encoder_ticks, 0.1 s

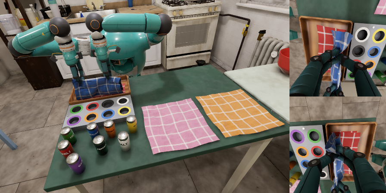R joints 134 83 -64 114 113 -106 -115, 463 -223 124, 2 0 -100, -100 -1 -2, 0, tips 0 -7 147, 12 2 146, -12 5 148. L joints 150 32 -77 83 -68 97 86, 463 -90 125, 2 -1 -100, 100 1 2, 0, tips 0 5 146, 12 -5 148, -12 -4 147. Torso joints 224. Base. Camera 1132 -19 480, -78 12 -61, 20 98 -6
3567,2994,1322,3344,3335,845,740,0,0,-7,147,12,2,146,-12,5,148,3756,2415,1174,2996,1279,3147,3031,0,0,5,146,12,-5,148,-12,-4,147,224,0,0,2048

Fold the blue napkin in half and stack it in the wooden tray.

3576,2986,1325,3327,3346,827,738,0,0,26,125,12,-19,134,-12,-23,132,3762,2414,1180,2983,1288,3159,3025,0,0,-27,124,12,23,131,-12,19,133,224,0,0,2048
